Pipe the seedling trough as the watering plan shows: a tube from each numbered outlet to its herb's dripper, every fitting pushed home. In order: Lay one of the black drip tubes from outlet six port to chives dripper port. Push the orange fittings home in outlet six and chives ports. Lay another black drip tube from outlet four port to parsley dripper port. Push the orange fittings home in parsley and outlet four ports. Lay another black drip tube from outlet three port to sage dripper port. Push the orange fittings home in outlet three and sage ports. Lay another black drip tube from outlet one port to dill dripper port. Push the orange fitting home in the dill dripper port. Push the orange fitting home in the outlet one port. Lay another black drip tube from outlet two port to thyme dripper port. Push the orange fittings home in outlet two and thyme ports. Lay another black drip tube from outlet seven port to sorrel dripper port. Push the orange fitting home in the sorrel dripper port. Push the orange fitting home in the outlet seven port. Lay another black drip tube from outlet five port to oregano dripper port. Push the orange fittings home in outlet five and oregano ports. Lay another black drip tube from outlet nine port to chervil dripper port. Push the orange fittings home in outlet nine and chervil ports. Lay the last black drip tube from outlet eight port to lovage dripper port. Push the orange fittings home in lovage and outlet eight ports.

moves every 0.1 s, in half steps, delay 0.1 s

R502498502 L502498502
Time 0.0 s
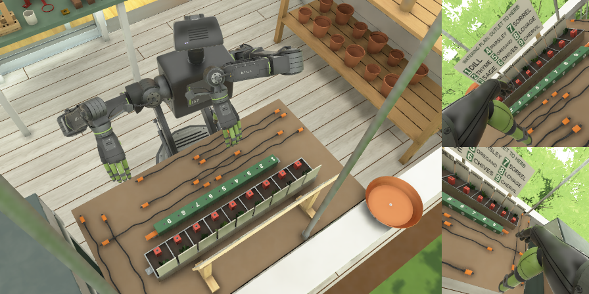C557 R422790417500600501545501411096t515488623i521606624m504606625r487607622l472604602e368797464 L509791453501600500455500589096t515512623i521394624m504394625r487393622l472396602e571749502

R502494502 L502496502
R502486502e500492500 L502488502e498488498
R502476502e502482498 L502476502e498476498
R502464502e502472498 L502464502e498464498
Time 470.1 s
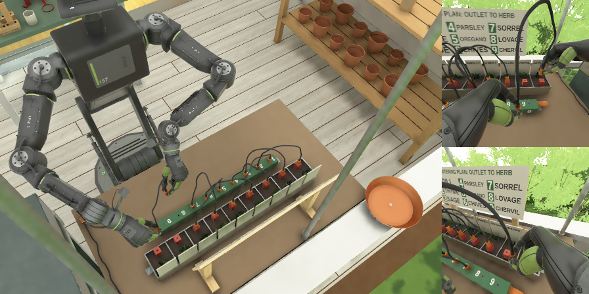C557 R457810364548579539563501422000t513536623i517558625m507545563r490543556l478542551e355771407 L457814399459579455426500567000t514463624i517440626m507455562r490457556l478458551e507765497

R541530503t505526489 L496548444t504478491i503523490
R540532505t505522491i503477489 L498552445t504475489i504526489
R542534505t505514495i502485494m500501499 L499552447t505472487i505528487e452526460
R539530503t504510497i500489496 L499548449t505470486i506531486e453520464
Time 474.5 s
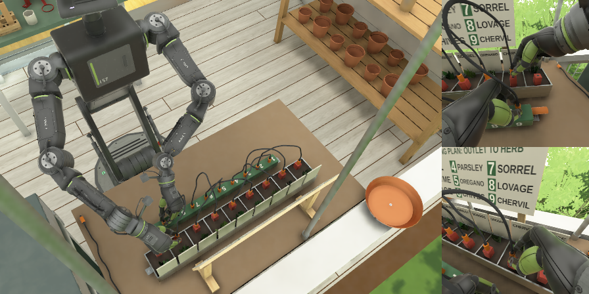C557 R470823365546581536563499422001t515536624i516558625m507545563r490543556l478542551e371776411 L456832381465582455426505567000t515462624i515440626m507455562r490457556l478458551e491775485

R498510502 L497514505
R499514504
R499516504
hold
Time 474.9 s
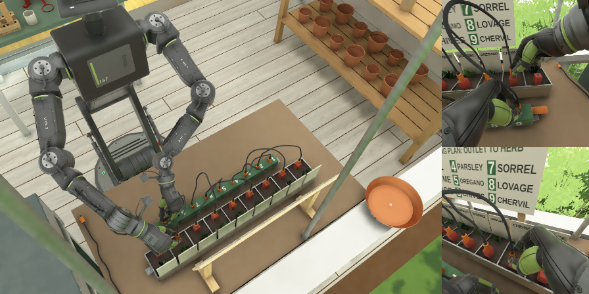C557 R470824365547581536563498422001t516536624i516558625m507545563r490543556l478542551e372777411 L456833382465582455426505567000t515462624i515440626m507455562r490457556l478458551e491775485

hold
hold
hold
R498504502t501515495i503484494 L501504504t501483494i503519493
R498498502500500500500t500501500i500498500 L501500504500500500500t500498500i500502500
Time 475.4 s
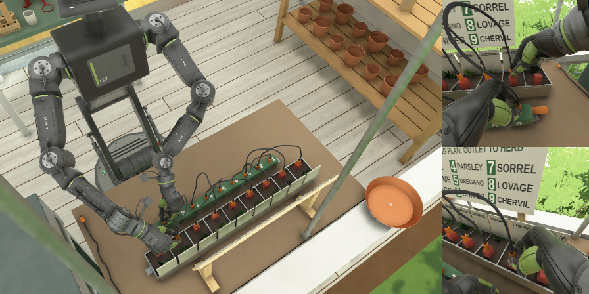C557 R470824365547581536563498422001t516536624i516558625m507545563r490543556l478542551e372777411 L456833382465582455426505567000t515462624i515440626m507455562r490457556l478458551e491775485

R501496504t500498500i499502500 L500500502t500502500i500498500
R501496504498500500500t500496500i499504500 L500500502502500500500t500503500i499496500
R501494504492500510500t500494500i500506500m500500502r500499502l500499501 L500496502509500496500t500509499i499492499m500500502r500501502l500501501
R501488506487500519500t499493500i499507500m500498504r500499504l500498504e509468492 L500492500517500491500t500510499m500501505r500502504l500502504
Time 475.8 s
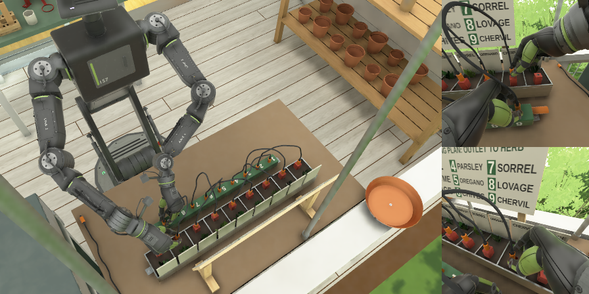C557 R470824364545582535563499422006t516532624i516561625m507545563r490543556l478542551e371777411 L456833381466583456426505567004t515465624i515437626m507455563r490457556l478458551e491775485

R503486508486500523500t499496500i499504500m500498508r500497504l501497504e517460493 L500490498522500488500t500507500i500497499m500503506r500504505l501503504
R503488506486500523500m500499504r500499506l501499505 L502490498523500490500t500502500m499501507r500502506l501501505
R501492506490500514500r500499503 L502492500513500494500i500502500r500500504
Rm499500502r500500502l500500502 L501496504m500499504r500499503l500500503
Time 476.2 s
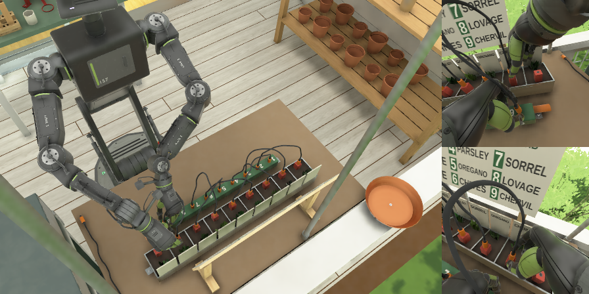C557 R470823365532591526563501422013t515527624i515566625m507544569r490540562l479539556e373770409 L456832381472591469426500567013t515473624i515432625m506457570r490460562l478461556e487770480

Rr500500502l500500502 Lr500500502
Lm500500502r500500502l500500502
Rm500500502r500500502l500500502 Lm500500502
Rm500500502r500500502 Lr500500502l501500501
Rm500500502
Rm500500502 L499496504
Rm500501502
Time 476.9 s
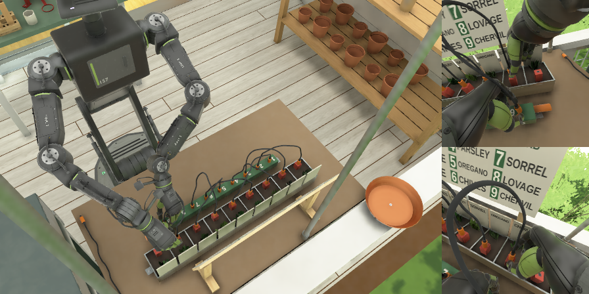C557 R470823365531591526563500422013t515527624i515566625m506543573r490540566l478539559e374769409 L456832381473591470426500567013t515473624i515433626m507457574r490460566l479461559e486769479

hold
hold
hold
hold
R502498500508500509500 L502498500505500507500
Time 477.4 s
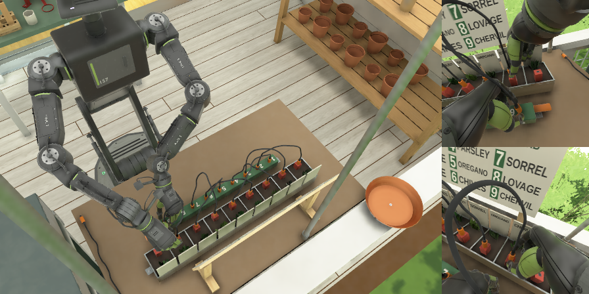C557 R470823365531591526563500422013t515527624i515566625m506544574r490540566l478539559e374769409 L456832381473591470426500567013t515473624i515433626m507457574r490460566l479461559e486769479

R506498499517500515500 L504498499510500512500
L504498499508500509500
R501498506503500504500 L502496502e495492495
hold
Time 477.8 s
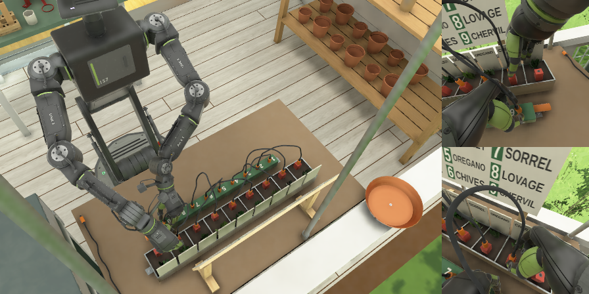C557 R471823364525591533562511423013t515527624i515566625m506544574r490540566l478539559e381767411 L457832381467591475426492567012t515473624i515433626m507457574r490460566l479461559e486768479

R496496503500500500500
hold
hold
hold
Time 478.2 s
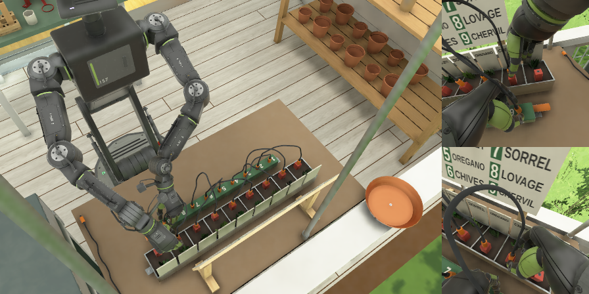C557 R471823364525591533562511423013t515527624i515566625m506544574r490540566l478539559e381767411 L456832381468591475426493567012t515473624i515433626m507457574r490460566l479461559e486768479

hold
R499496506
hold
hold
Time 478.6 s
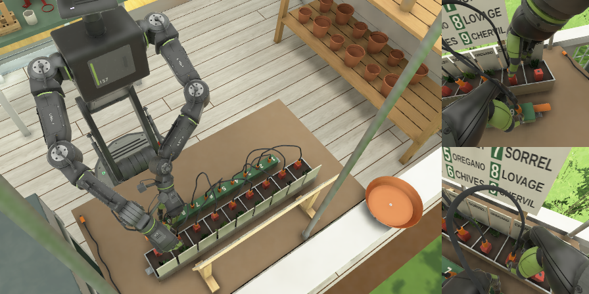C557 R471823364525591533562511423013t515527624i515566625m506544574r490540566l478539559e381767411 L456832381468591475426493567012t515473624i515433626m507457574r490460566l479461559e486768479

R499496504
hold
hold
R499498504498500498500
R496498503
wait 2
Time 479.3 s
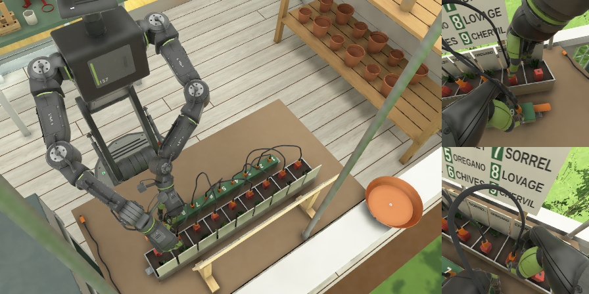C557 R471823364525591532562510423013t515527624i515566625m506544574r490540566l478539559e380768411 L456832381468591475426493567012t515473624i515433626m507457574r490460566l479461559e486768479

hold
Rt500504500i500496500 L499498504t500497501i501507500
R501498504498500498500 L498498502500500498500
Ri500496500 L498498502t500496500i501507499
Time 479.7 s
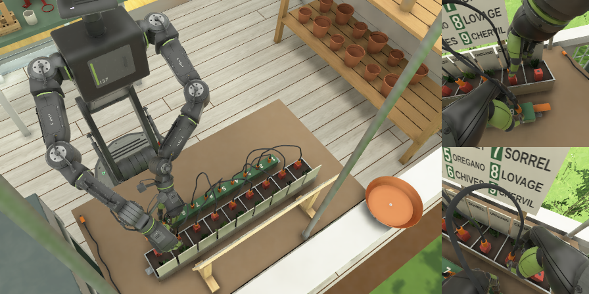C557 R471823364526591532563509423009t515530624i515564625m506544574r490540566l478539559e380768411 L456832381468591475426493567008t515471625i515438626m507457574r490460566l479461559e485768479

Rt500503500i500496500 Lt500494500i501507500
Rt500503500i501496500 Lt500494500
Ri501496500 Lt500495500i500500499
Rt500503500i501496500 Lt501492497i502510496r500500499
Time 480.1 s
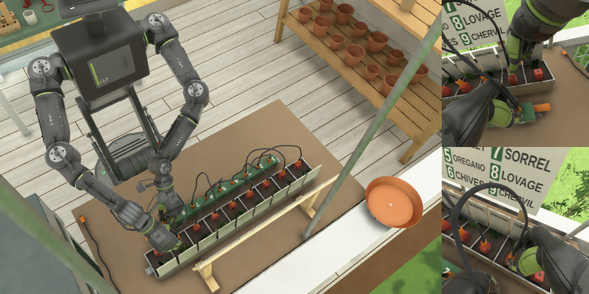C557 R471823364526591532563509422005t515532624i516560625m506544574r490540566l478539559e380768411 L456832381469591475426493567003t515467625i516441627m507457574r490460566l479461559e485768478

Rt500498500i500496500 Lt502477491i504525489m500500497r500500497l500500498
R499498504t501513496i502487495m500500499r500500499 L501500504t505465482i508538479
R499502506t503528488i505473486m500500497r500500497l501500497 L499502504t505462479i507539476m500500497r500500497l500500497
R499504506t505540479i507465478 Lt505464481i506536479m500500497r500500497
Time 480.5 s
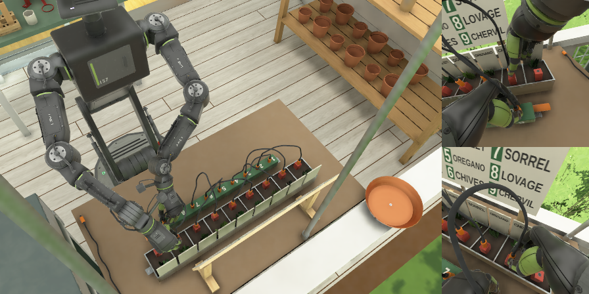C557 R471823364526591532563509422002t515533624i516557625m506544574r490540565l478539559e380768411 L456832381469591475426493567000t515465624i517444625m507457571r491460564l479461557e485768478

R499504504498500500500m500500497r500500497 L501506504498500500500t506464481i507537478m500500497l501499498
R497506507493500495500m500500497r500500497l501501498 L499508506495500495500t507463480i508539476m500500497r499500497l501499498
R494508509488500490500m500500497l501501498 L496510509492500491500m500500497r499500497l500499498
R493510507490500492500m500500497r500500497l500501498 L497510507495500493500m500500497l500500498
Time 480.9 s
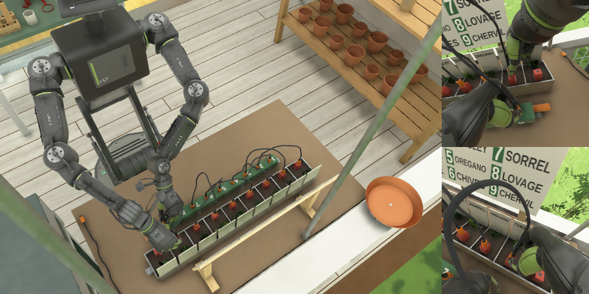C557 R470824364530592527563502422000t515535623i517556625m506544569r490540561l479540555e375769410 L456832381472591470426499568000t514463624i516443626m507457568r490460560l479460554e485769479

L499510504m500500497r500499497l500500498
R501508504t506537481m500500497r500501497l500500498
R501508504 Lm500499498l500499498
Rm500500497l500501498
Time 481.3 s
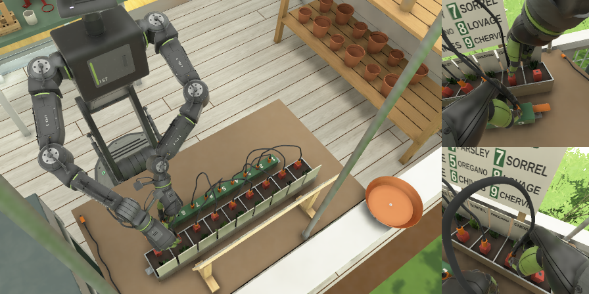C557 R470824365532591525563500422000t515535623i517556625m506544567r490541558l479540553e374770410 L455832381473591469426501568000t515463624i516443626m507456565r490459558l479459552e485769479

Rm500500497r499501498 Lm500499498r500499499
hold
hold
R499512504m500501499r500502499l500500499 L499512504r500499499
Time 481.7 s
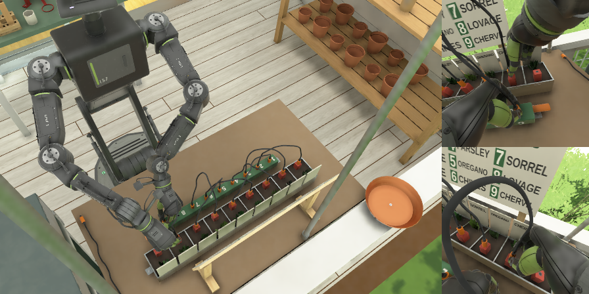C557 R470824365532591525563500422000t515535623i517556625m506544564r490542556l478541552e374770410 L455832381473591469426501568000t515463624i516443626m507455563r490458557l478459551e485769479

R499526504 L499524504
R497540505 L497536507
R497540505 L497536507
hold
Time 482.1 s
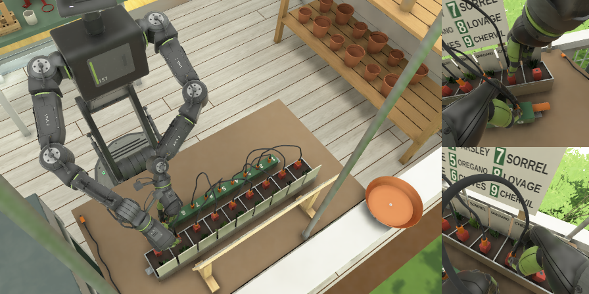C557 R470825365533591525563499422001t516535623i517557625m506545563r490543556l478541551e374771410 L455834381473591469426501568000t516462623i516442626m507455563r490457556l478459551e485770479

R497532505
hold
R497528505t503529487i505472485 L499524506t503472487i506532484
R497514505501500504500t501510497i501490496 L499512506502500500500t501490497i502512496
R499500504500500500500t500499500i500501500 L499502504500500500500t500501500i500499500
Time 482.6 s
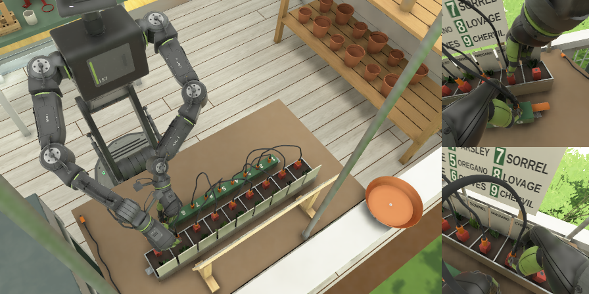C557 R470825365533591525563499422001t516535623i517557625m506545563r490543556l478541551e374771410 L455834381473591469426502568000t516462623i516442626m507455563r490457556l478459551e484771479

R498498502t500497500i500503500 L501500504t500503500i500497500
Rt500495500i500504500 Lt500504500i499495500
Rt500494500i499507500m500498503r500498504l500499504 Lt499508500i498493499m500501505r500500503l500500503
R497494505m500499503l500499503 L501494506t499508500m500501504r500501504l500501503
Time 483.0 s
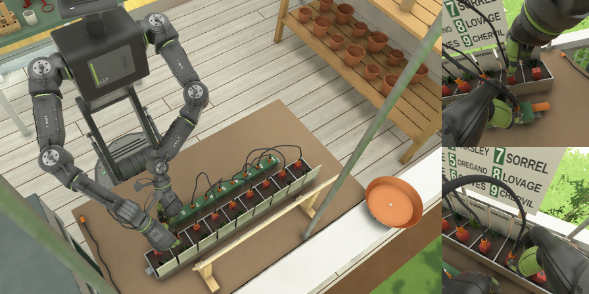C557 R470826364533591525563499422007t516531624i517561625m506545563r490543556l478541551e373771410 L455835381473591469426501568005t516466623i516437626m507455563r490457556l478459551e485771479

R491490498t500498501m500499507r500498507l501498506 L506490513t499505501i499497500m500501508r500502507l501502506
R480482491m500500504l501500503 L514482522i500500501r500501504e522484510
R460456491498498500500l500500503 L515456540i500501500m499499504r499500504l500500503e542468521
R444428494496498501500m500500502r500500502l500500502 L512430557m499500502r500500502l500500502e556456530
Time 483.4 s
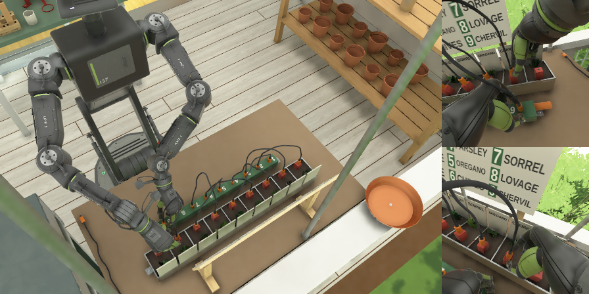C557 R468824363533591525563499422013t515527624i516566625m506544569r490541562l478540556e371771409 L457833383473591469426501568013t515473624i515433626m507457570r490459562l479461557e488769481

R432418504494496503500m500500502r500500502e425458481 L507420570502500498500m500500502r500500502l500500502e557452536
R428424517492494503500m500500502r500500502e421460488 L505424574m500500502e552454537
R429446525487488504500m500500502l501500501e422472496 L521444580505500495500m500500502r500501501e551462544
R434472528481484508500m500500502r500499501 L539470582507500493500r500501501e550472552
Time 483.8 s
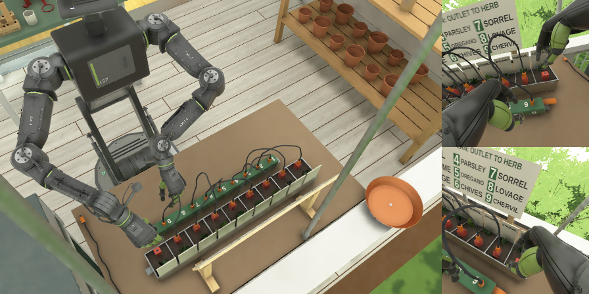C557 R452807364530593520565495425012t515527625i516566625m507543571r490541565l478539558e349761406 L459816399475592469426503567012t515473624i515434625m506457573r490459565l479461559e503757491

R434494530477482510500m500500502 L554492584507500493500e552482562
R436504530476480511500m500500502l500500501 L562504584509500492500e549488566
R437510532475480509500 L564512584509500492500e543492567
R437510534475480509500 L564510584507500493500e540492572
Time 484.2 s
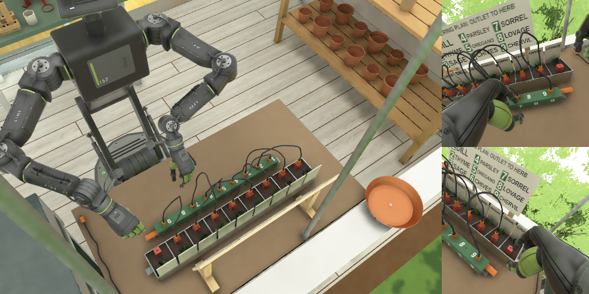C557 R437806369522597507576487436012t515527625i516566625m507543573r490540566l479539559e333759408 L472815417481595474426503567012t515473624i515434625m506457574r490460566l479461559e514754505

R435512534476482511500 L564510584508500490500e536490573
R435510532475482509500 L564510582508500490500e532494577
R435512532475480509500 L564512582507498493500e527496579
R436514530476480511500 L564510582507498493500e523490583
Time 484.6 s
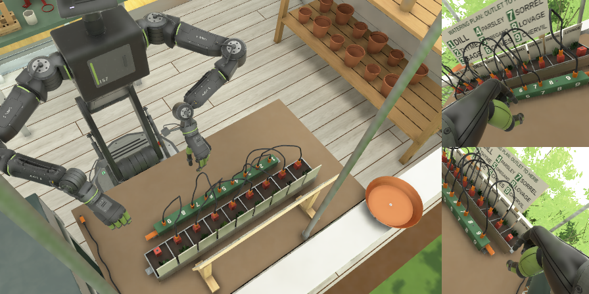C557 R424809375516598492584482449012t515527625i516566625m507543574r490540566l479539560e322759412 L485818433487597478426505567012t515473624i515434625m506457574r490460566l479461559e520753518

R438516530476480511500 L563506580508500490500
R442518527475480509500 L561504576508500490500
R445522524473480509500 L556504573508498490500
R447520522472480511500 L553500570508498490500
